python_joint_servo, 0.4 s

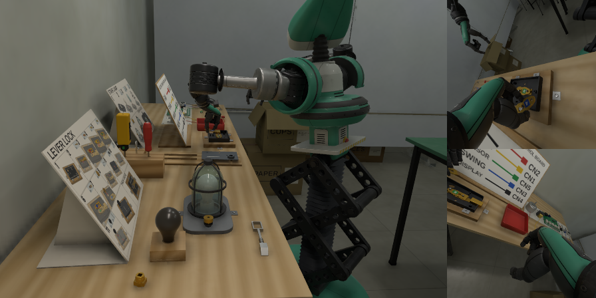R joints -33 116 35 108 102 -38 4, 539 -267 158, 1 0 -100, 87 49 1, 34, tips 15 13 125, 15 80 126, 6 44 74, -10 40 66, -21 39 59. L joints 107 53 -110 101 120 -45 -66, 506 120 81, 20 -1 -98, 7 100 0, 11, tips 16 -29 124, 16 -66 125, 7 -45 64, -10 -42 57, -22 -41 52. Torso joints 222. Base. Camera -545 1264 488, 61 -73 -31, -76 -65 4
right.servo_j([-0.583, 2.020, 0.615, 1.881, 1.786, -0.661, 0.073])
right.gripper.move(0.034)
right.move_thumb(0.015, 0.013, 0.125)
right.move_index(0.015, 0.080, 0.126)
right.move_middle(0.006, 0.044, 0.074)
right.move_ring(-0.010, 0.040, 0.066)
right.move_little(-0.021, 0.039, 0.059)
left.servo_j([1.861, 0.928, -1.922, 1.768, 2.090, -0.788, -1.144])
left.gripper.move(0.011)
left.move_thumb(0.016, -0.029, 0.124)
left.move_index(0.016, -0.066, 0.125)
left.move_middle(0.007, -0.045, 0.064)
left.move_ring(-0.010, -0.042, 0.057)
left.move_little(-0.022, -0.041, 0.052)
torso.move(0.222)
base.move(0.000, 0.000, 0.000)

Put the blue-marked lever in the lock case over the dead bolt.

right.move_index(0.016, 0.081, 0.126)
right.move_ring(-0.010, 0.040, 0.065)
left.servo_j([1.758, 0.765, -1.808, 1.577, 2.211, -0.990, -1.468])
left.gripper.move(0.000)
left.move_thumb(0.016, -0.036, 0.122)
left.move_index(0.016, -0.059, 0.124)
left.move_little(-0.021, -0.040, 0.052)
